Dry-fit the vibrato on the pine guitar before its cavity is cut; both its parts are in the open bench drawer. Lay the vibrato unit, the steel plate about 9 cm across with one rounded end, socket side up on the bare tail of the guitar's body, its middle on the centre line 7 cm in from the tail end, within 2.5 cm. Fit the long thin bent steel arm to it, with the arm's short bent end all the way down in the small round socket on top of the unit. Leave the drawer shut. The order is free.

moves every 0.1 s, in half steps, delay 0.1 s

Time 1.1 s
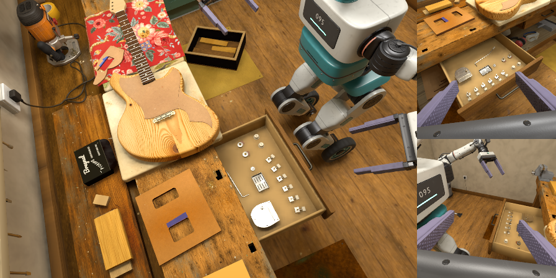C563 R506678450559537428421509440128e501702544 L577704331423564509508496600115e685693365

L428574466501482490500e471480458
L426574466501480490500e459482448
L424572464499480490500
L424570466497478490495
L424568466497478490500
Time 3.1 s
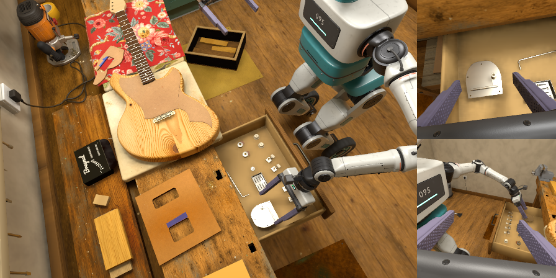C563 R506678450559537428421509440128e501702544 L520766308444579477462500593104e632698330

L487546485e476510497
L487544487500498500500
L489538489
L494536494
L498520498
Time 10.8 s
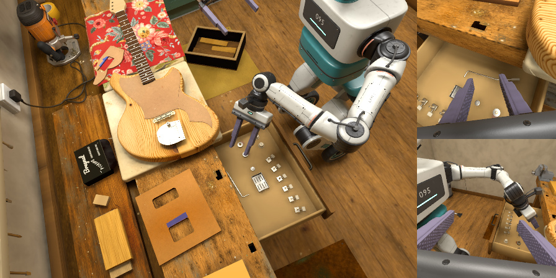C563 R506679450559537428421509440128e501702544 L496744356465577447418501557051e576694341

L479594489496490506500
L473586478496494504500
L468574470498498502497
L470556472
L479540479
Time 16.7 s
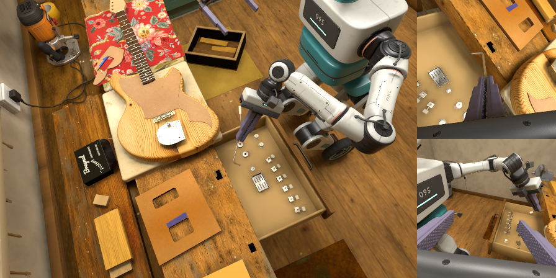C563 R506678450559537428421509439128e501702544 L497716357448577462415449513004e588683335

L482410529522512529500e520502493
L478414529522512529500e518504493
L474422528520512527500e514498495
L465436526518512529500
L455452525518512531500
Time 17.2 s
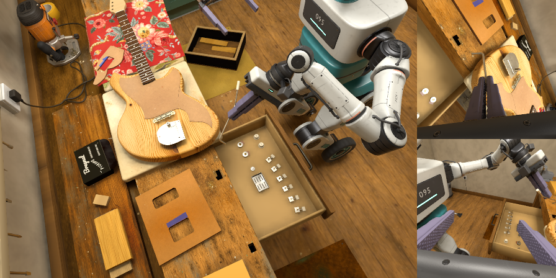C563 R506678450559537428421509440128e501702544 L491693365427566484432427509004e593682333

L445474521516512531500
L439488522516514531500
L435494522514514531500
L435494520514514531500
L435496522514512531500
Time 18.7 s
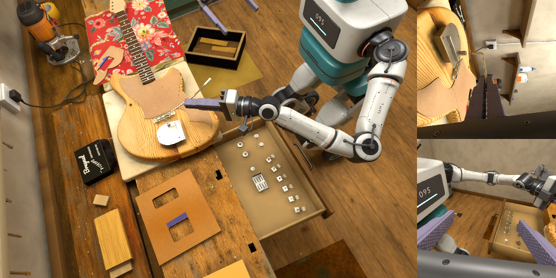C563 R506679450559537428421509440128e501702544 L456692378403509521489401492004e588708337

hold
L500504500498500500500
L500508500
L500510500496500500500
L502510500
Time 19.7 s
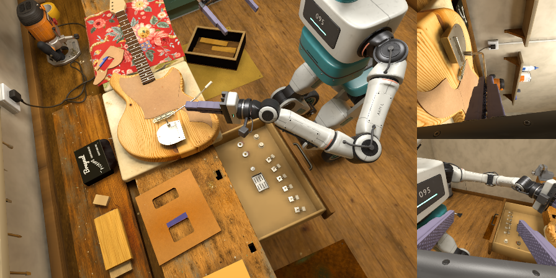C563 R506679450559537428421509440128e501702544 L456696378403509521489401494004e589710337

L500514500
L500514500
L500512500
L500512500
L500512500e504504500
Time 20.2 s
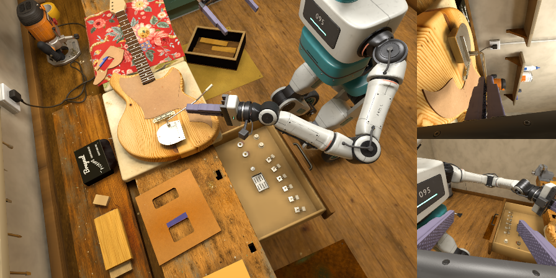C563 R506679450559537428421509440128e501702544 L456700378403509521490401494004e589713338

L500508500e500500500
Le504500498
hold
L500502500
L500502500500500500516
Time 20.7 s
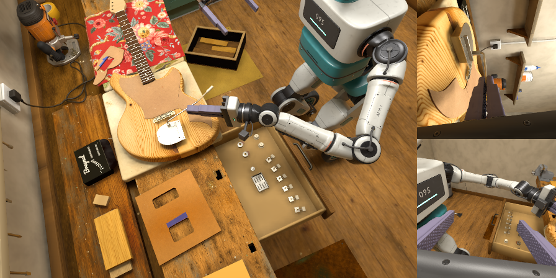C563 R506679450559537428421509440128e501702544 L456701378403509521490401494004e590713338

hold
hold
hold
L504498500
L524494495
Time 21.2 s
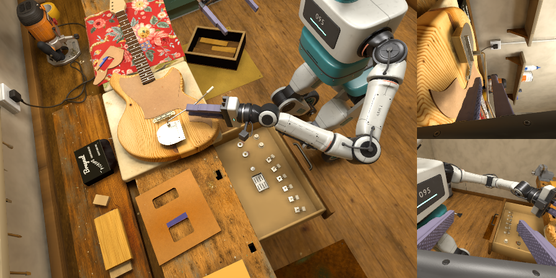C563 R506678450559537428421509440128e501702544 L456702378403509521490401494020e590714338

L547488489
L573486482494500494500e566468470
L589490475487502491497e582444465
L592496469481504485500
L592504465475506479500
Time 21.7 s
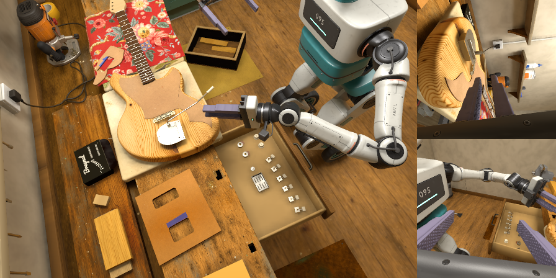C563 R506679450559537428421509439128e501702544 L473699373403514520486401501020e603708332

L592506463473508476500
L592506463471508476500
L590506463471508476500
L590508463471508476497
L592506463471508476500
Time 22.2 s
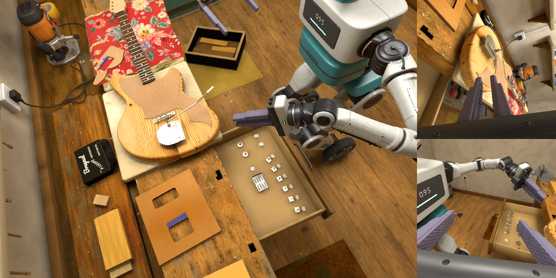C563 R506678450559537428421509439128e501702544 L498700363410539519466410528014e626694329

L592506461471506476500
L592512461473506476500
L590522459473508476497
L588536461471510478500
L586548461471510478500
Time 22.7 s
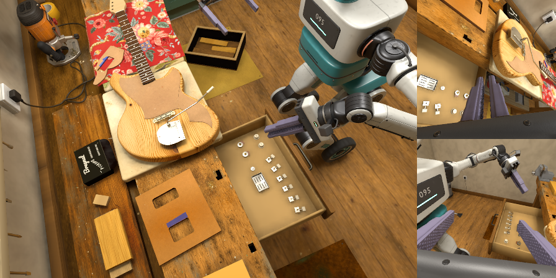C563 R506678450559537428421509439128e501702544 L522704352422561510452430552011e643689332

L584560461471510476500
L584566461471510476500
L584568463473510478500
L584568461473510478496e556494535
L582568461471510478500e554496537
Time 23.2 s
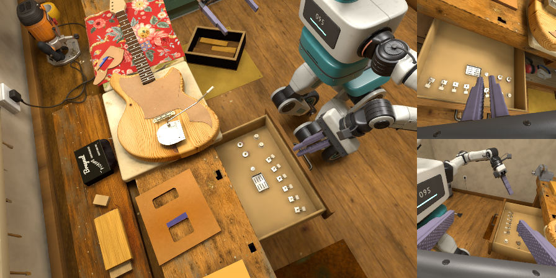C563 R506678450559537428421509439128e501702544 L545721341436577498446458573011e660686340

L582566461471508478489
L584566461473508478500
L580568461473510478500
L570576468475508481500
L557586475481506485500e522484527
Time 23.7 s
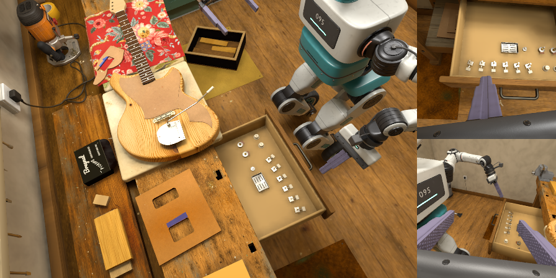C563 R506678450559537428421509440128e501702544 L567740330451585481448490585000e674683351

L537596482487504489500e504494506
L518602491494502494500e489500489
L506594498e483506481
L498578498
L488552495498500500500
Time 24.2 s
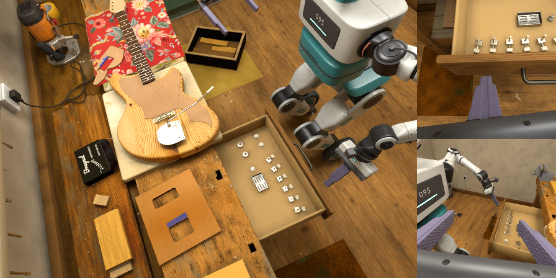C563 R506679450559537428421509440128e501702544 L574766327456586475450500587000e674682352

L477528489498500502500
L469510486498498504500
L463502484498498504500
L453500479496500506500
L432500470495500510500
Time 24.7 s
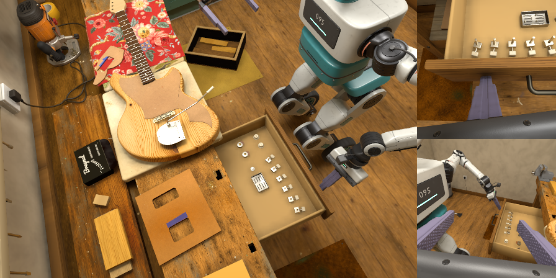C563 R506678450559537428421509440128e501702544 L568771324455585474449500586000e668685346

L412500461493500512500
L403500458491500513500
L401500456491500513500
L401500456493500514500
L401500456493500514500
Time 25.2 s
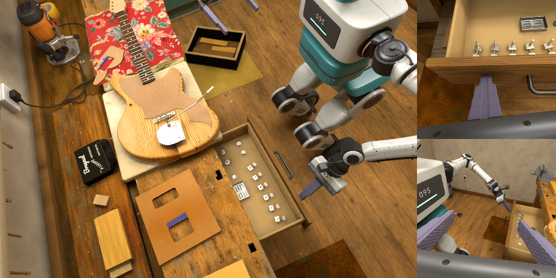C563 R506678450559537428421509440128e501702544 L547771316447579469449500586000e654690337

L401500456493500512500
L401500456493500512500
L401500456491500513500
L403500456491500513500e425518484
L403500456493500514500e423516488
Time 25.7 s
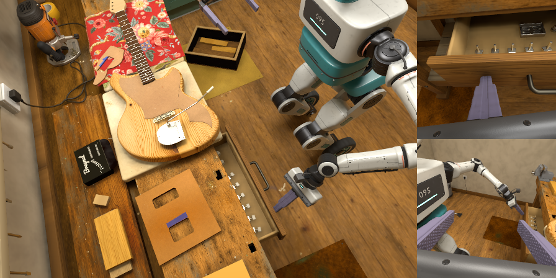C563 R506678450559537428421509440128e501702544 L523772306440571465450500586000e636696330

L403500456493498512500e421516493
L403500456493498512500e420520497
L405500455493498512500
L411500459493500512500
L428500466492498508500
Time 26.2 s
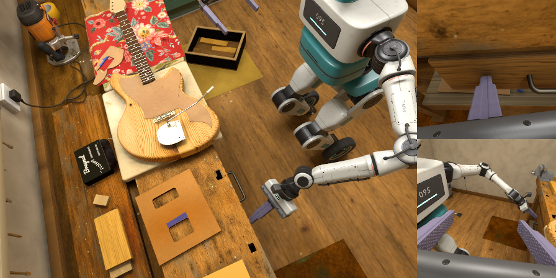C563 R506678450559537428421509440128e501702544 L500772296433563461449500586000e616700329

L448498473494498506500
L469498482
L483498489
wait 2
L489498491
L485498491
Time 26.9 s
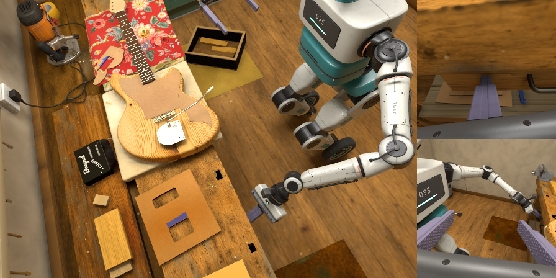C563 R506678450559537428421509440128e501702544 L492772293431559459449500586000e608704330

L483498489
L483498489
L485498489
L485498489
L485498489
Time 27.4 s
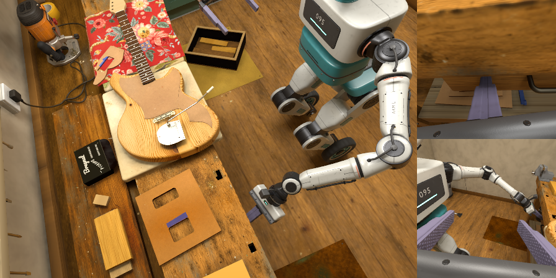C563 R506678450559537428421509440128e501702544 L491772292431559459449500586000e606704330

L483498489
L483498489
L483498489
L485498491
L483498489
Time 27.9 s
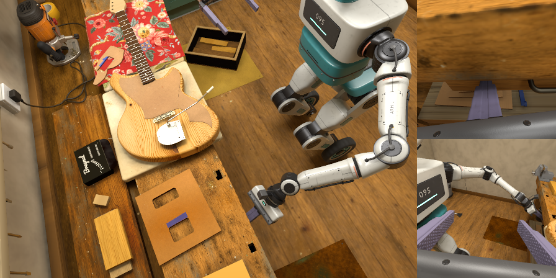C563 R506678450559537428421509440128e501702544 L490772292431559459449500586000e605704331

L481498489
L498504498500500500500
L500500498
hold
L498496498
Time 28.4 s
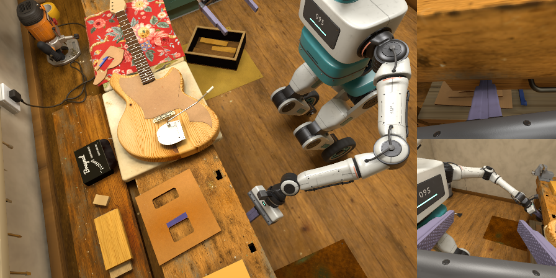C563 R506679450559537428421509440128e501702544 L490772292431560460450500586000e605704331

hold
hold
L518492505498498504500
L539486514498498504510
L559484523500500500509
L570478530500500500540
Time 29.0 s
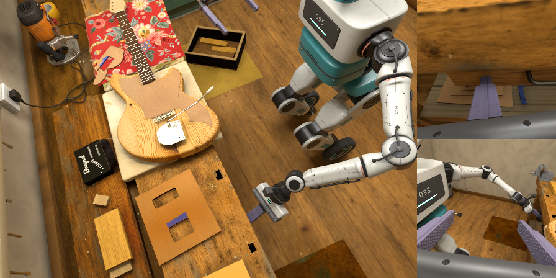C563 R506678450559537428421509439128e501702544 L495770294430558458449500586000e610704330

L576468532500500500540
L576460534500500500540
L572458532502500500540
L566462528502500500540
L551470523500500500540
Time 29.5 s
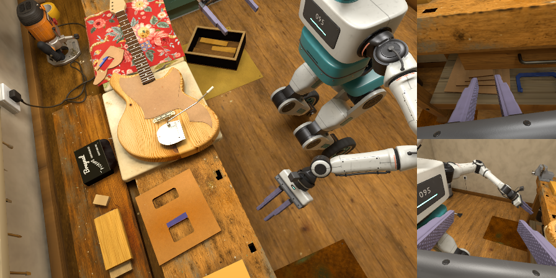C563 R506678450559537428421509439128e501702544 L515761302430558458449500586044e631698330

L537480516500500500540
L518490507502500498540
hold
hold
hold
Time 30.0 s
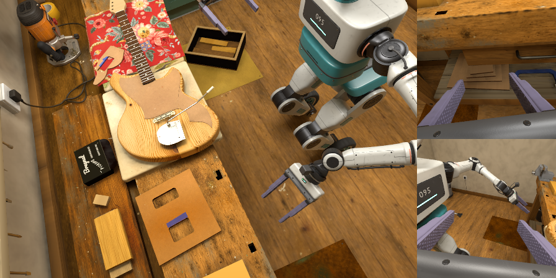C563 R506679450559537428421509439128e501702544 L522757305431559459449500586090e640694331

L500500502
hold
hold
hold
hold
hold
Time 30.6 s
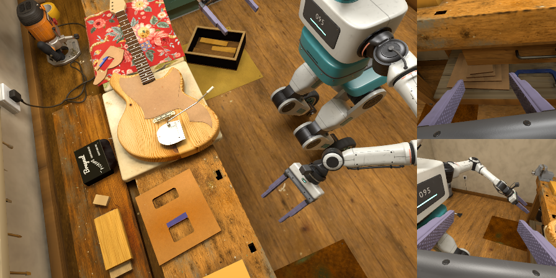C563 R506678450559537428421509440128e501702544 L522757305431559459449500586090e640694331

hold
hold
hold
hold
hold
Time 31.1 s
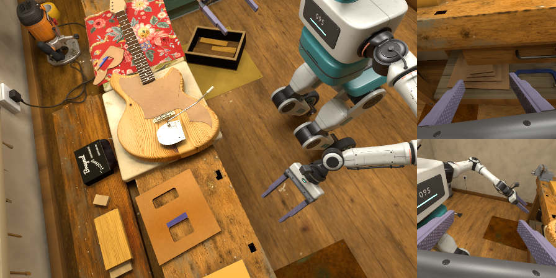C563 R506678450559537428421509440128e501702544 L522757305431559459449500586090e640694331

done
